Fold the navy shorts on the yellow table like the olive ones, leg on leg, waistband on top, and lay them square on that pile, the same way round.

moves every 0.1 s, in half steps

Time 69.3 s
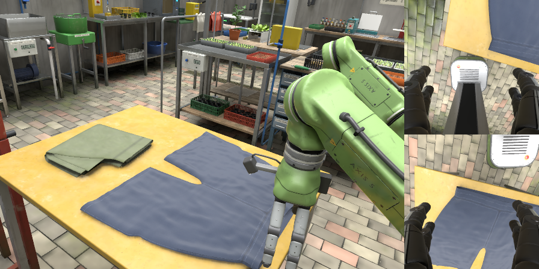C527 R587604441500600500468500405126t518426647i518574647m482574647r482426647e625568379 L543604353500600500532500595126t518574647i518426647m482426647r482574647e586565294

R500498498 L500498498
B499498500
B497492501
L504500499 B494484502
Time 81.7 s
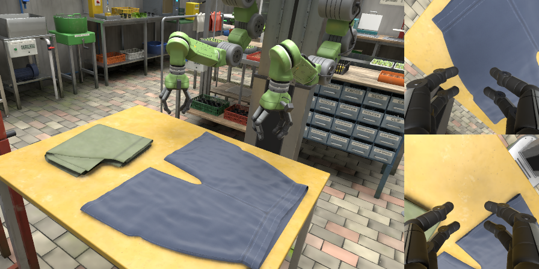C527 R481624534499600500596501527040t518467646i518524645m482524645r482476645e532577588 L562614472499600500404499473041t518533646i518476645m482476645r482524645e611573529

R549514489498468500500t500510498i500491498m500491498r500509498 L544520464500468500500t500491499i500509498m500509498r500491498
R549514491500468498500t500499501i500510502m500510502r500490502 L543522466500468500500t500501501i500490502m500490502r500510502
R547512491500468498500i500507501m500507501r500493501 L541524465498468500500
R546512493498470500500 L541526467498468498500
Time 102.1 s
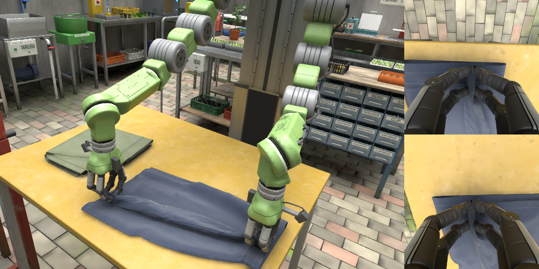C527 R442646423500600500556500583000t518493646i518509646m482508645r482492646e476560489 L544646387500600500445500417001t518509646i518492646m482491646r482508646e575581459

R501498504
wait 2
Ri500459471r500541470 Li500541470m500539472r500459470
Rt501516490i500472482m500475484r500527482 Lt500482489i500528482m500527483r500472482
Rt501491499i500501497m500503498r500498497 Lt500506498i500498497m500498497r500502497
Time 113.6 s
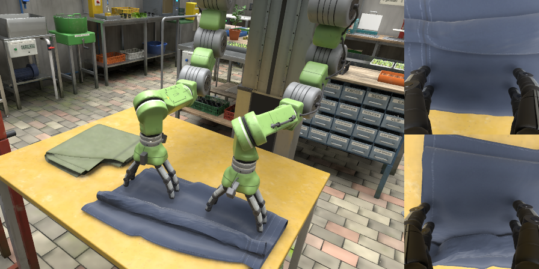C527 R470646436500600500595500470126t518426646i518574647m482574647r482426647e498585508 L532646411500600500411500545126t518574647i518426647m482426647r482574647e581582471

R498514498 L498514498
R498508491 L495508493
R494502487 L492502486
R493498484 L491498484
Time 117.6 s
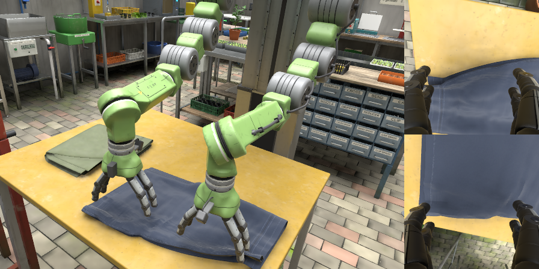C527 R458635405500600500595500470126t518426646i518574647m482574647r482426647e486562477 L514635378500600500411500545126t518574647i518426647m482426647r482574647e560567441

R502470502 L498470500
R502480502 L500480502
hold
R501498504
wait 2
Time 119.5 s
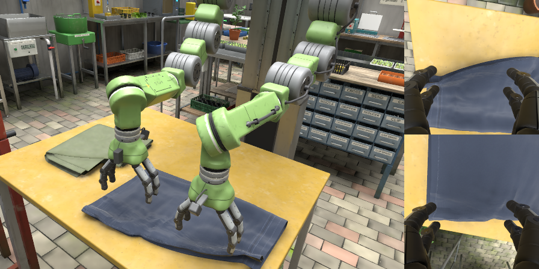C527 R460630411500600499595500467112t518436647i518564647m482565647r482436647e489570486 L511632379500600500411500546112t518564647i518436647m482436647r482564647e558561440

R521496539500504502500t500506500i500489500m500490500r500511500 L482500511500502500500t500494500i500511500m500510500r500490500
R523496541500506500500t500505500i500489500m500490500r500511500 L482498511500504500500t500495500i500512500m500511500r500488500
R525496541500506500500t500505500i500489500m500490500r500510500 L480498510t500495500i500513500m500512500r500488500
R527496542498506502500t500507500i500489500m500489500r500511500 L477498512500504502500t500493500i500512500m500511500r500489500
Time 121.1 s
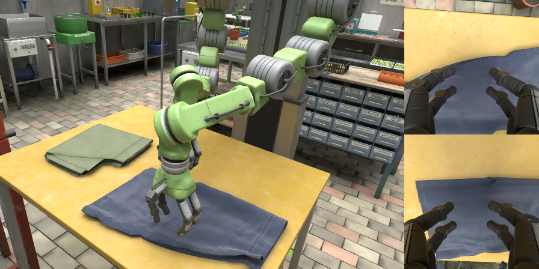C527 R489631445495600492587501451054t518465647i518534647m482534647r482466647e507589524 L491634388500600500415500553052t518535646i518466646m482466647r482533647e545558441

R542512502500504500500m500501500 L483506515
R540512495500504500500 L483508515500502502500
R538512491500504500500 L483508515
R539512489498504500500 L483506515500502500500
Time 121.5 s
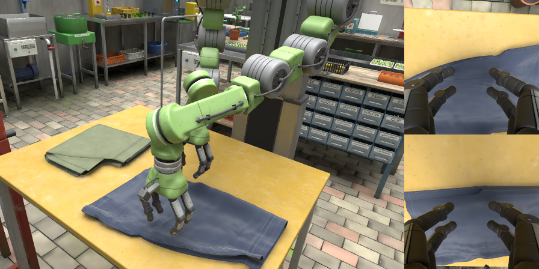C527 R499634445494599492585501447054t518465647i518535647m482535647r482465647e509590525 L486636392500600500416500554054t518535646i518465646m482466647r482535647e543558442

R539514489 L485506515500502500500
R537512489500502498500 L487508514
R534512490500504498500 L489508512
R532512492 L489506512500502500500
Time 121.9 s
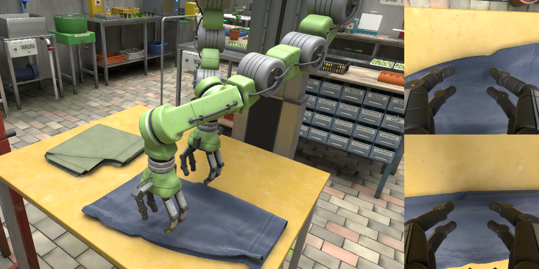C527 R507638442494600492584500445054t518465647i518535647m482535647r482465647e511590523 L482638394500600500416500555054t518535646i518465646m482466647r482535647e540557442

R530510492498502500500 L492504511
R519506496 L496502509
hold
R498496502500500500500 L504498503500500500500
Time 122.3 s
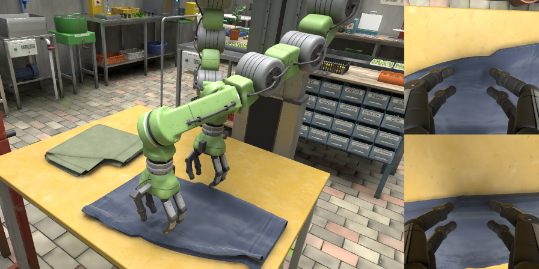C527 R510640442494600492583500444054t518465647i518535647m482535647r482465647e511591523 L482639395501600501416500555054t518535646i518465646m482466647r482535647e539557442

R498496502
hold
hold
hold
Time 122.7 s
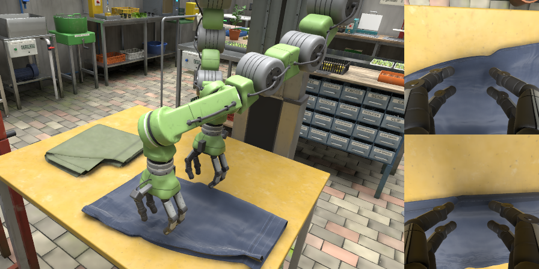C527 R510640442494600492583500444054t518465647i518535647m482535647r482465647e511591523 L482640395501600501416500555054t518535646i518465646m482466647r482535647e540557442

R499500504495500503500
R498502508491498506500
R497506514488498508500
R496506511486500508500
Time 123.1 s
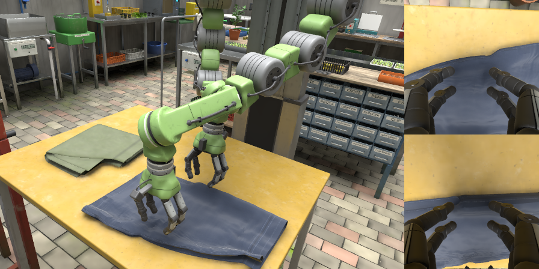C527 R509640443490598485583500444054t518465647i518535647m482535647r482465647e511592527 L482640395501600501416500555054t518535646i518465646m482466647r482535647e540557442

R499508504488500508500
R506508499490500508500 L502500502
R507508497488500508500 L500506502
R507508497489500506500 L500512502
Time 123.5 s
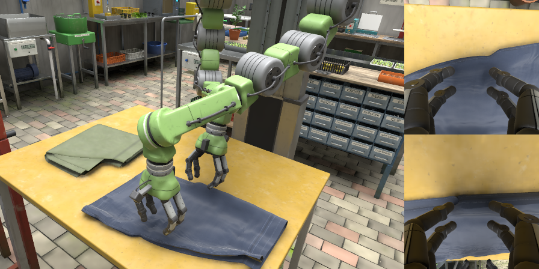C527 R510642442485596477583500444054t518465647i518535647m482535647r482465647e511594532 L482641395501600501416500554054t518535646i518465646m482466647r482535647e539557442

R506510499 L500514502
R505508497498500502500 L499516504500502502500
R505508497 L497516504
R505508497 L499516504
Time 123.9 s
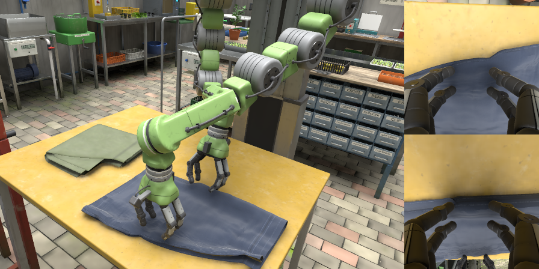C527 R511644442484595475583500444054t518465647i518535647m482535647r482465647e511594533 L481645395500600501417500555054t518535646i518465646m482466647r482535647e538557441

R505508497 L500514502
R505508497 L499514504498502500500
L499506504
L502500502
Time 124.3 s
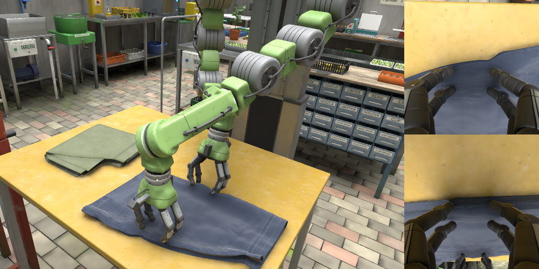C527 R511646441484595475583500445054t518465647i518535647m482535647r482465647e512594532 L481647395500600500417500556054t518535646i518465646m482466647r482535647e537556441

R502500502
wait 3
L504498503
hold
L504498503
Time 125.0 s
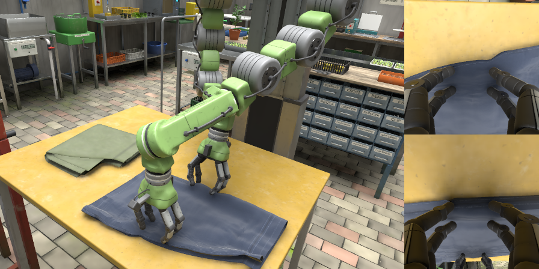C527 R511646441484595475583500444054t518465647i518535647m482535647r482465647e511594533 L481647395500600500417500556054t518535646i518465646m482466647r482535647e537556441

hold
hold
L502500502
R500502500 L502504502
R500504500 L504506503
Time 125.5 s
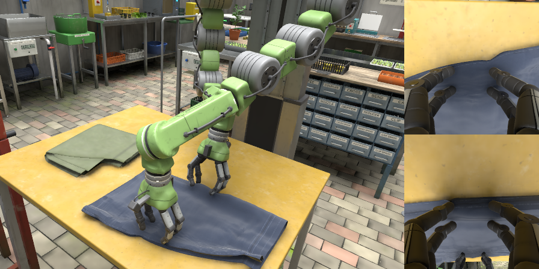C527 R511646441484595475583500444054t518465647i518535647m482535647r482465647e511594532 L481648395500600500417500556054t518535646i518465646m482466647r482535647e536556440

R500504500 L504506503
R500504500 L502506502
R500504500 L502506502
R500504500 L504506503
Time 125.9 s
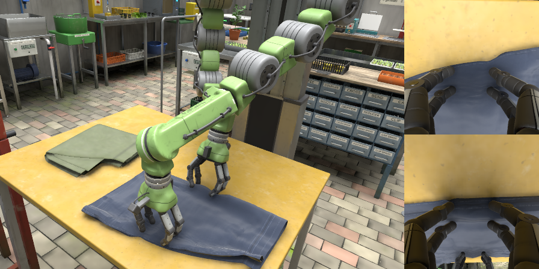C527 R511647440484595475583500445054t518465647i518535647m482535647r482465647e511594532 L481650395500600500417500556054t518535646i518465646m482465647r482534646e535555440

L504508503
R500502500 Lm500499500
R500504500
hold
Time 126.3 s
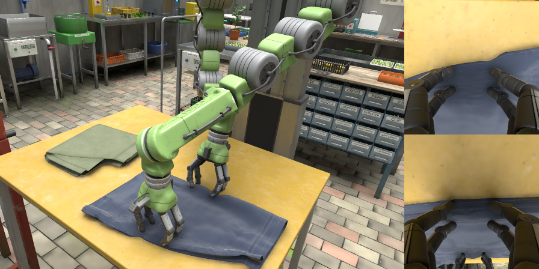C527 R511648441484595475583500444054t518465647i518535647m482535647r482465647e512594532 L481650395500600500417500556054t518535646i518465646m482465646r482534646e535553439

R500502500 L506508503r500501500
R500502500 Lr500502501
R500504500
Li500501501
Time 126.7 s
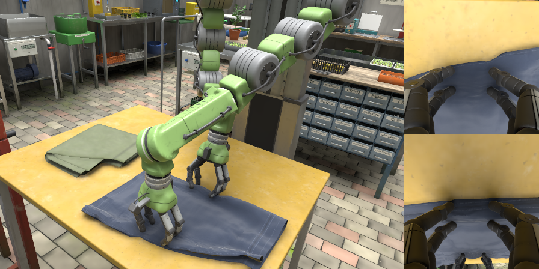C527 R511648440484595475583500445054t518465647i518535646m482535647r482465647e511594532 L481650395500600500417500556053t518535646i518465647m482465646r482534646e535554439

Lt501501501
R500504500t501500500 Li500501500
hold
R500504500 Lr500502501
Lt500501500m500499501
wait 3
Rt499505500i500495501m500495500r500505500 Lt500495500i500505500m500505500r500495500
Ri500495500 L504508503
R500506500m500495500r500505500 Lt500495500i500505500
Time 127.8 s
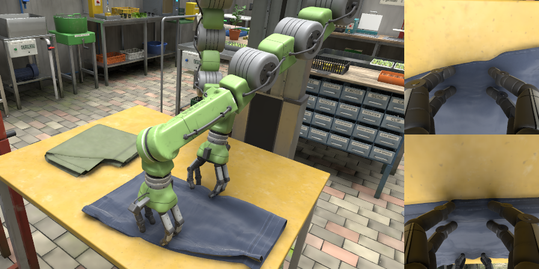C527 R511648440484595475583499445051t519467647i518534646m482533647r482467647e511594532 L481650395500600500417500556051t519533647i518466647m482466647r482534647e535553439

Rt500505500i500495500m500495500r500506500 Lt500494500i500505500m500505500r500495500
R500504502t500505500m500495500r500506500 Lt500494500i500505500m500505500r500495500
Rt500505500i500496501m500495500r500506500 Lt500494500i500505500r500495500
Rt500505500i500496501m500495500r500506500 Lt500494500i500505500m500505500r500495500
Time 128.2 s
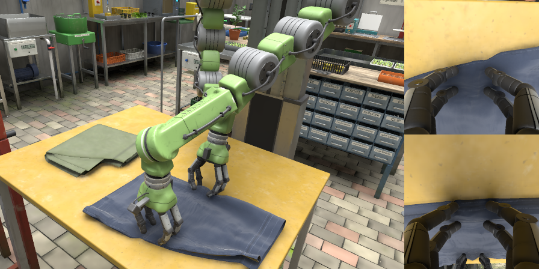C527 R511648440484595475583499445043t518472647i518531646m482527647r482474647e511594532 L480650395500600500417500556041t519528647i518471647m482470646r482529646e534553439

R500506502t500505500i500495500m500495500r500506500 Lt500494500i500506500m500505500r500495500
Rt500505500i500495500m500495500r500506500 Lt500494500r500495500
Rt500506500i500495500m500495500r500506500 L507510503t500494499i500506499m500505500r500495500
Rt500506500i500495500m500495500r500506500 Lt500494499i500506499m500505500r500495500
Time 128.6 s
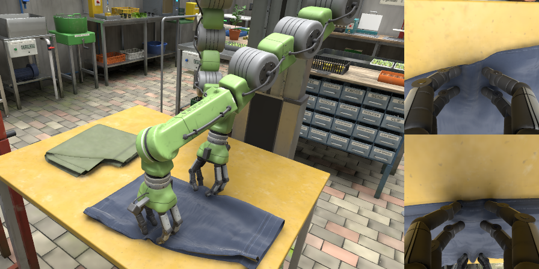C527 R511648440484595475583499445035t518477647i518528647m482521647r482481647e511594532 L480650395500600500417500556030t519523647i518476647m482473646r482524646e534553439

Rt500506500i500495500m500495500r500506500 L507508503t500494499
Rt500506500i500495500m500495500r500506500 Lt500495500i500505500m500505500r500496500
Rt500506500i500495500m500494500r500506500 Lt500495500i500504500r500496500
R500506502t500507499i500495500m500494500r500506500 Lt500495500i500504500m500505500r500496500
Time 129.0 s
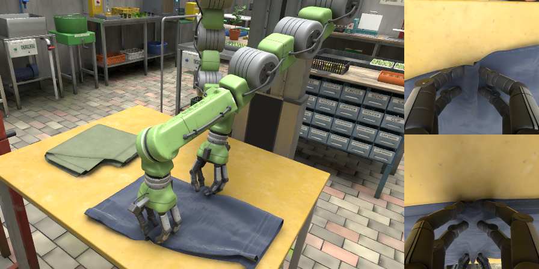C527 R511648440484595475583499445027t518482647i518526647m482516647r482488647e511594532 L480650395500600500417500556021t519518647i518481647m482476646r482520646e535553439

Rt501507499i500495500m500494500r500506500 Lt500495500i500505500r500496500
Rt501507499i500495500m500494500r500506500 Lt500495500i500505500m500505500r500496500
Rt501506500i500495500m500494500r500506500 Lt500494500i500506500m500505500r500496500
R500506502t500506499i500495500m500494499r500507499 Lt500494499i500506499m500505500r500496500
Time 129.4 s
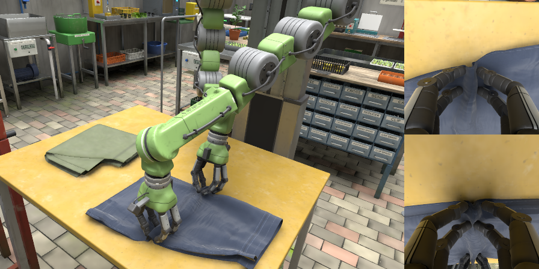C527 R511648440484595475583499445019t518488647i518523647m482510647r482493648e512594532 L480650395500600500417500556015t519514647i518483647m482478647r482517646e535553439

Rt500506499i500495500m500493499r500507499 Lt500499499i500507499m500505500r500496500
Rt500507499i500494500m500492499 Li500507499m500506500r500495500
Ri500499499m500497498r500504498 Li500507499r500495500
Rt500506497i500491497m500488495r500512494 L505506505i500507499m500506500r500495500
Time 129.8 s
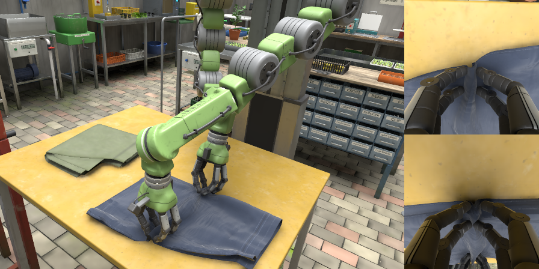C527 R511648440484595475583499445015t518491647i518522647m482510649r482494649e511594532 L481649395500600500417500556012t519514647i518486648m482480647r482515647e535553439

Rt500518490i500473489m500471484r500530483 Li500508499m500501500r500494500
Rt500527483i500459479m500458471r500542470 L505508505r500493499
Rt500529481i500458475m500454465r500546464 Li500508499r500496499
Ri500463477r500545464 Lt500494498i500511495m500511496r500490496
